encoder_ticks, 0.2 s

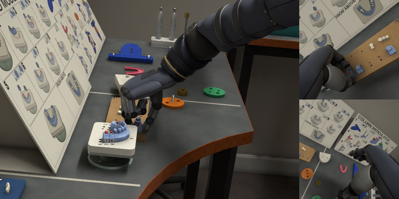R joints 119 11 -79 103 -95 101 -89, 439 49 311, 0 0 -100, 100 0 0, 96, tips 15 -12 123, 21 106 124, 4 106 125, -13 107 122, -28 104 102. L joints -50 119 27 122 47 -47 87, 507 322 31, 2 1 -100, -99 -14 -2, 6, tips 15 -31 125, 16 -60 126, 6 -44 66, -10 -41 58, -21 -40 53. Torso joints 639. Camera 361 1225 472, 13 -91 -39, -98 -17 9
3405,2178,1145,3223,963,3192,1031,96,15,-12,123,21,106,124,4,106,125,-13,107,122,-28,104,102,1485,3405,2356,3435,2578,1518,3042,6,15,-31,125,16,-60,126,6,-44,66,-10,-41,58,-21,-40,53,639

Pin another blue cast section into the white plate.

3405,2179,1145,3224,963,3192,1031,96,15,-12,123,21,106,124,4,106,125,-13,107,122,-28,104,102,1517,3402,2351,3441,2610,1512,3018,0,16,-40,122,17,-51,124,6,-44,65,-11,-42,57,-21,-40,52,639
